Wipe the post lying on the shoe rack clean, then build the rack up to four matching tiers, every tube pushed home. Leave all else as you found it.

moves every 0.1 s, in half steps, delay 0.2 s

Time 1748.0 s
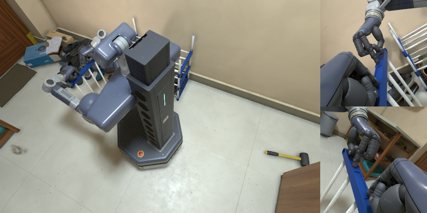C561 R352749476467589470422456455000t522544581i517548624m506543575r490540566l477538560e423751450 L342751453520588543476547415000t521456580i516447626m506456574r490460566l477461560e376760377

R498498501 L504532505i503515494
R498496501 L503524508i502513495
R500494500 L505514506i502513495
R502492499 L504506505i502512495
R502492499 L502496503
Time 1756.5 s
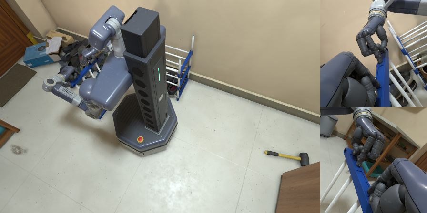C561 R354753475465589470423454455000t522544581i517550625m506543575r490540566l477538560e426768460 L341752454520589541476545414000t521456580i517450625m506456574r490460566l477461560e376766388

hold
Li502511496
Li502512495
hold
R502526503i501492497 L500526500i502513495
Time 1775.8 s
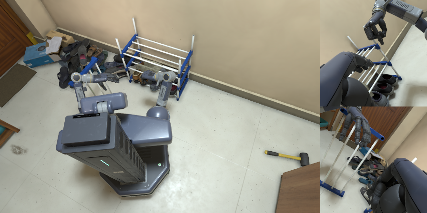C561 R453771447457589512420456541000t522544581i518547624m506543575r490540566l477538560e479799394 L396771442544589504414544473096t515512623i521396625m504394625r488393622l472395602e351793386

L502500499
R501502504504502502500 L504502499502498503500
R501502512508506504500e509510486 L510504500506496508500
R500504523514510509500e514518472 L520506500510492517500
R497506532521512514500e507522462 L527510499515490524500
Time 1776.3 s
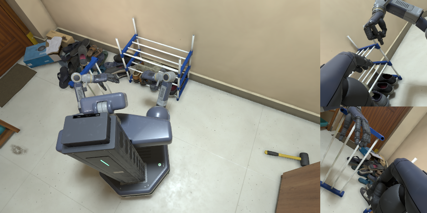C561 R453772447456589513421455541000t522544581i518547624m506543575r490540566l477538560e479800394 L396772442544590505414543473096t515512623i521396625m504394625r488393622l472395602e352794385

R496508538523516517500 L530512500518488527500
R497506540525518516500 L531512501518486527500
R502492536524518515500 L534514502518486527500
R507474532519518516500 L533514500519486528500
R513450528515520514500 L533514500519486528500
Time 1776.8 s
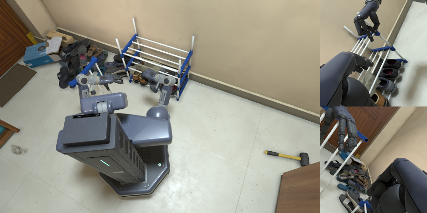C561 R452773457449579534432439541000t522544581i518547624m506543575r490540566l477538560e480805384 L402775443522595520409528469096t515512623i521396625m504394625r488393622l472395602e353794385

R520426523512520513500 L534514502519486528500
R522412519510520513500 L534514502519486528500
R525406516507520512500 L533516500519488528500
R525406516507520512500 L531516501519488528500
R522406516508520511500 L532516503519486528500
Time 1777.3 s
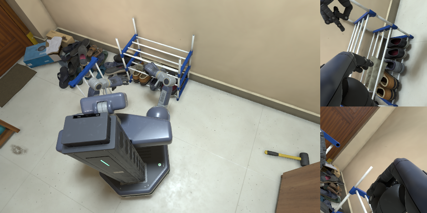C561 R456757465448566554449425542000t522544581i518547624m506543575r490540566l477538560e479803387 L410779444492592538409509459096t515512623i521396625m504394625r488393622l472395602e357795387

R522410516508520511500 L530518503519486528500
R521416514507518512500 L525522503519486528500
R516436511504514509500 L515528506521486527500
R510458507504510505500 L506534508522488526500
R505478504 L497540510522488526500
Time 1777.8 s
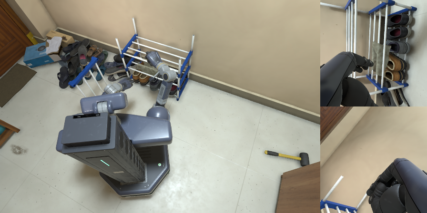C561 R462732471452557567466418545000t522544581i518547624m506543575r490540566l477538560e478794402 L418784446463578550415493448096t515512623i521396625m504394625r488393622l472395602e362794391

L491546512522488526500
L487548512522486526500e491514474
L487546512524486525500e491512479
L487546512524488525500
L488548511522488526500
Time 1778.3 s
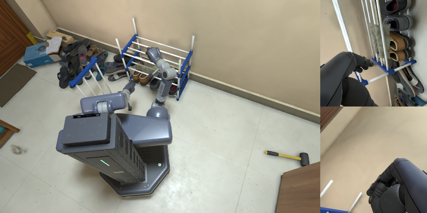C561 R464726472454555570470416546000t522544581i518547624m506543575r490540566l477538560e478791405 L416795449439555558425485435096t515512623i521396625m504394625r488393622l472395602e363797386

R499498498 L487546512522488526500
L485546514524488525500
L476546511521488521500
L463546508519488518500
L442544503518488514500e473506475
